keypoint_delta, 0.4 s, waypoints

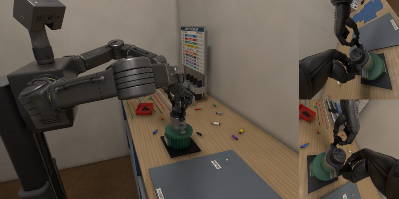R 106 381 801, -1 100 -2, 59 2 81, 20, tips 13 24 104, 20 57 105, 4 56 104, -8 33 50, -18 33 46. L 83 382 910, -1 100 2, -75 -2 66, 19, tips 11 -25 104, 20 -57 105, 5 -56 104, -9 -34 51, -18 -33 45. Base. Camera 604, -3 37 93, 100 9 0

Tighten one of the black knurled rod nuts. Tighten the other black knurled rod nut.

R500499498501501537503499474t501510497i499496499m500496499r500501498l500501498 L499499500534500494472499496t503490497i499507498m499506498r500499498l501500499 B500500500
